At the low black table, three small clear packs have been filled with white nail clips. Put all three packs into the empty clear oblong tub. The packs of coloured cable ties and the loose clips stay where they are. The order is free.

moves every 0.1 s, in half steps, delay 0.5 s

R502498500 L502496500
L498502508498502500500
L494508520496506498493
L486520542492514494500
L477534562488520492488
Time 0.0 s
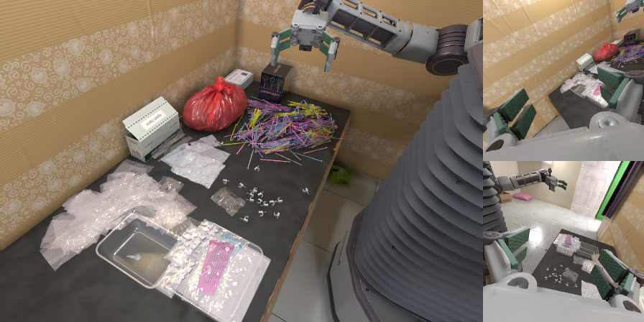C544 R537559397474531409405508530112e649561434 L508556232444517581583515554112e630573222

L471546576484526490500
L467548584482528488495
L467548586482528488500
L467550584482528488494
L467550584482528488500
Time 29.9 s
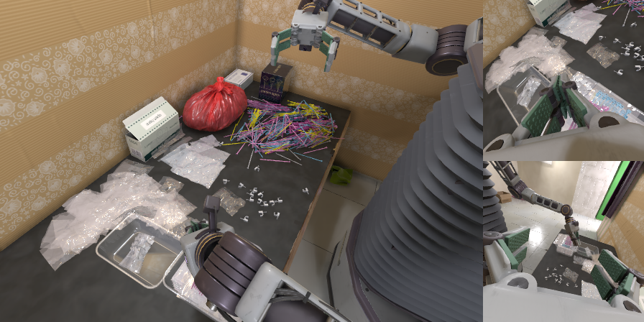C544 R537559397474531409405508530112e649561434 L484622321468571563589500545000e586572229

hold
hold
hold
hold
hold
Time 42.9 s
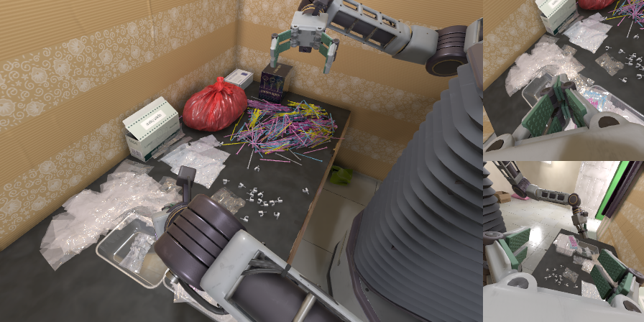C544 R536560394473532409405508531100e650562433 L476608321469573561589500545000e578569229

hold
hold
hold
hold
hold
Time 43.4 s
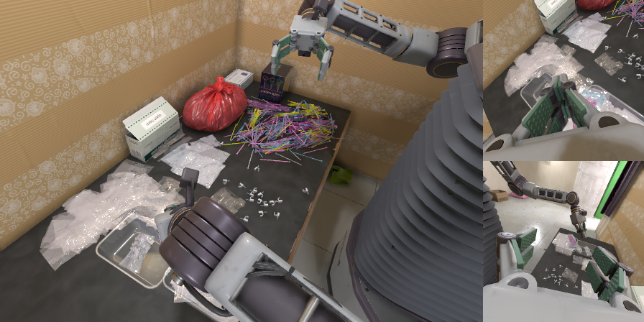C544 R535561393472532409406507532096e650562432 L477608321469573561589500545000e578569229

hold
hold
hold
hold
hold
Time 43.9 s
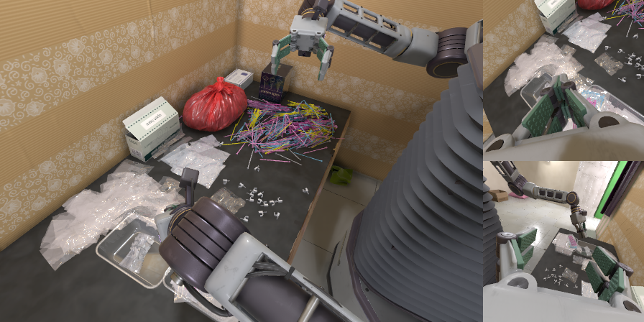C544 R535561393472532409406507532096e650562432 L476608321469573561589500545000e578569229

hold
hold
hold
hold
hold
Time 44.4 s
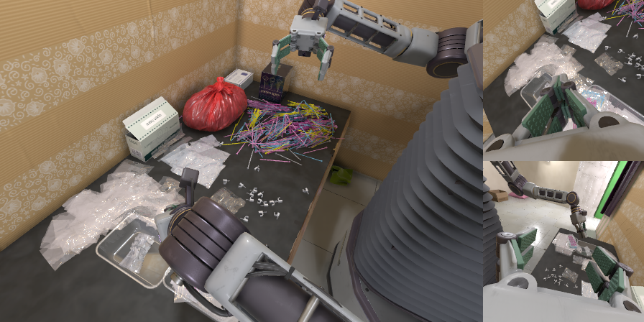C544 R535561393472532409406507532096e650562432 L476608321469573561589500545000e578569229

hold
hold
R496506488500502500496 L500498498500498496500
R488516474502504500486 L498500498502496490510
R476530456504510500500 L496502496504494480509
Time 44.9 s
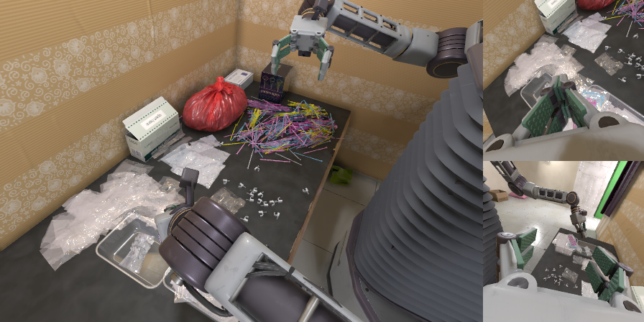C544 R535561393472532409406507532096e650562432 L476608321469573561589500545000e578569229

R469540442506514500485 L494506492504492472513
R465548430506514500500 L492508490504490468500
R461552424506516500485 L492510492506490466509
R461554424506518500500 L492508492506490466500
R461552426506518500485 L492508490504490466506
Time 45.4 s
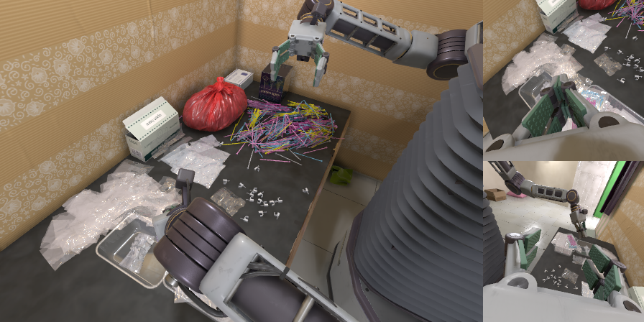C544 R531566386468534412407507537080e649564430 L476609320475575562587490548008e576568231

R461552426506516500500 L490506490504490466500
R461552426506516500486 L490508492504490466506
R461552426506518500500 L492508492504490466500
R461552426506518500486 L494508492504490466506
R461552426506518500500 L492506492504488466500
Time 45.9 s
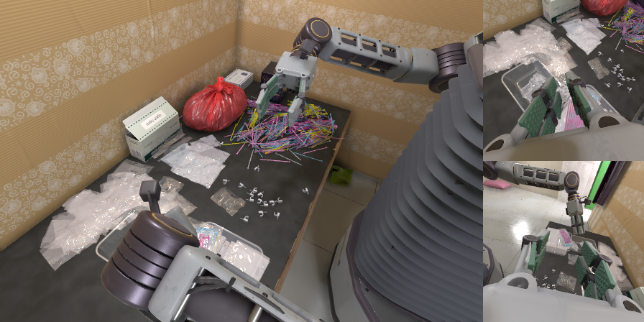C544 R520581366456538419413506550048e647570420 L473612317493576564574461554025e569567237

R461552426506518500486 L492506492504488466505
R463552426506516500500 L492506492504490466500
R463550428506516500490e469498446 L492508490504490466506
R463550430508518500500e465494450 L492506492504490468500
R465546436506516500494e460486464 L492506494504490470500
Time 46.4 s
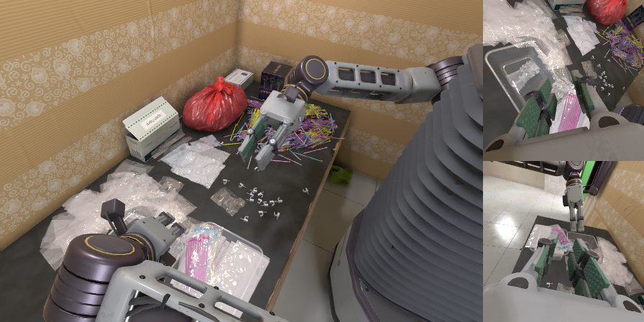C544 R510594348446542427421504561025e641573406 L471615315509573568555439558037e561563245

R475534452504512500500e462482484 L496502496502494478500
R484520472504508500500e470482498 L498498496502496486500
R494508486e482488500
hold
R502498502500502500500
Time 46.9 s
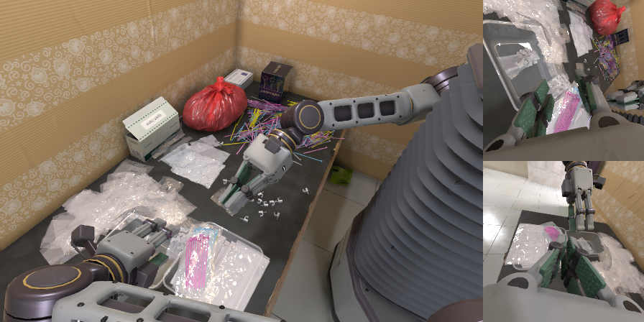C544 R499610326436546438431501572000e633573393 L468618313525563573525422558048e550556255

R502496502
hold
hold
hold
hold
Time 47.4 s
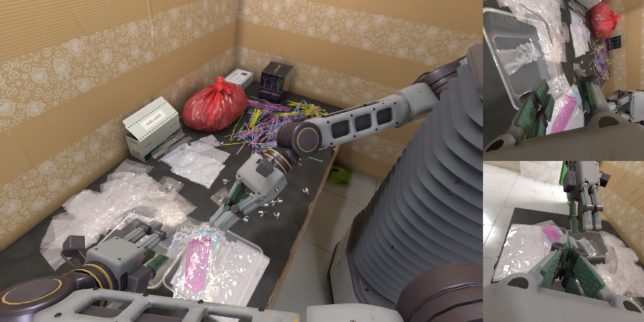C544 R497612324434547441433500574000e629570393 L467618313527561574521421557048e548553258

hold
R502494500
R504492500 L504494500
hold
hold
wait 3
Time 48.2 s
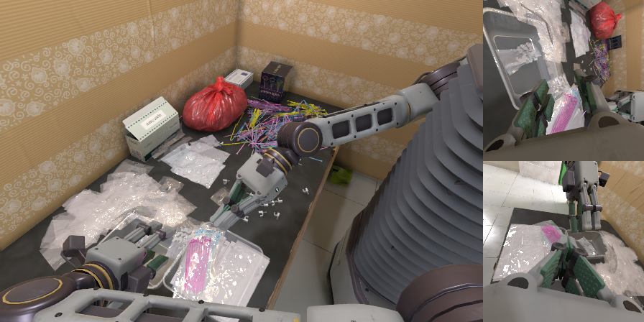C544 R497611324434547441433500575000e629571393 L467618313527561574521421558048e548553257

hold
hold
hold
hold
hold
hold
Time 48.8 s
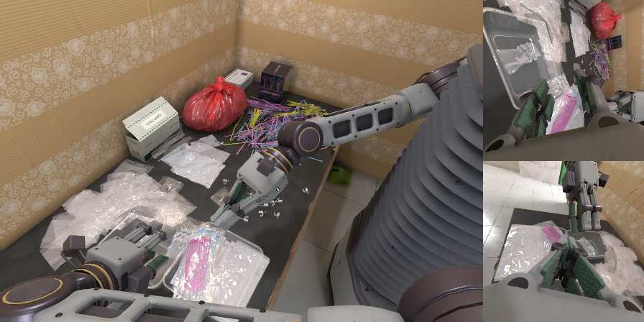C544 R497611324434547441433500575000e629571393 L468618313527561574521421558048e548553257

hold
hold
hold
hold
hold
hold
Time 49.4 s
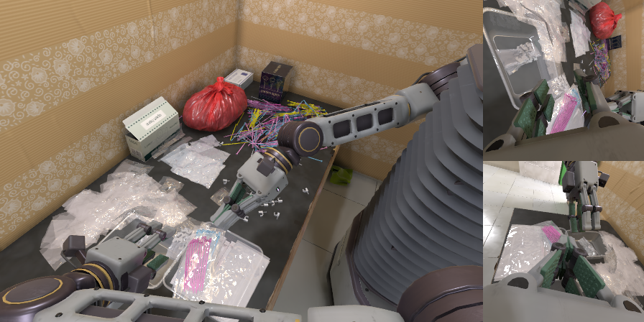C544 R497611324434547441433500575000e629571393 L468618313527561574521421558048e548553257

hold
hold
hold
hold
hold
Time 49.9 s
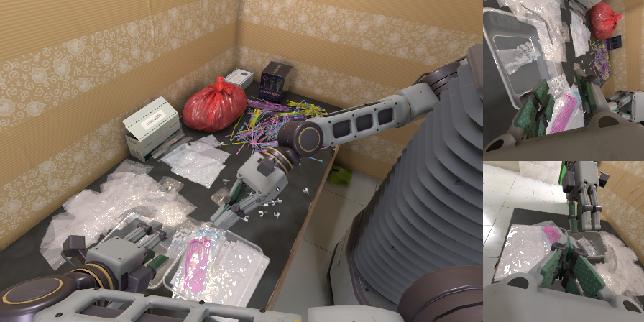C544 R497611324434547441433500575000e629571393 L468618313527561574521421558048e548553257

hold
hold
hold
hold
hold
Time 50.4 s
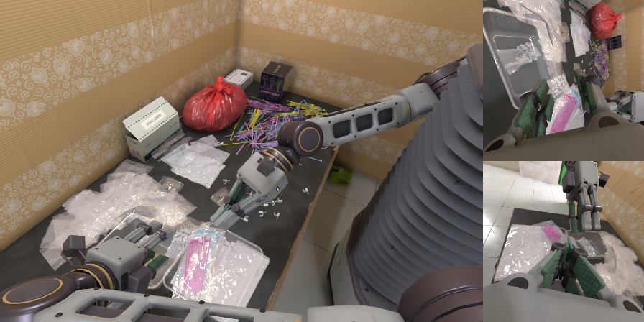C544 R497611324434547441433500575000e629571393 L468618313527561574521421558048e548553257

hold
hold
hold
hold
hold
